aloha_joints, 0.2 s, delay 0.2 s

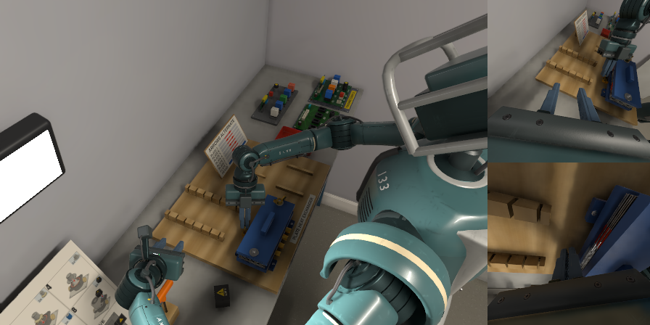R joints 57 10 -73 75 -103 83 110, 430 45 56, -23 29 -93, -78 -63 0, 3. L joints 35 70 -47 97 -58 46 -66, 490 270 165, 37 -74 -56, -89 -45 0, 34. Torso joints 505. Base. Camera 69 565 946, 41 -57 -71, -80 -60 2
[0.613, 1.224, -0.829, 1.695, -1.008, 0.805, -1.150, 0.31, 0.998, 0.182, -1.277, 1.312, -1.803, 1.444, 1.913, 0.03, 0.505, 0.000, 0.000, 0.000]

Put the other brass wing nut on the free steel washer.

[0.613, 1.224, -0.828, 1.695, -1.008, 0.805, -1.150, 0.31, 1.090, 0.200, -1.225, 1.442, -1.736, 1.556, 2.035, 0.00, 0.505, 0.000, 0.000, 0.000]
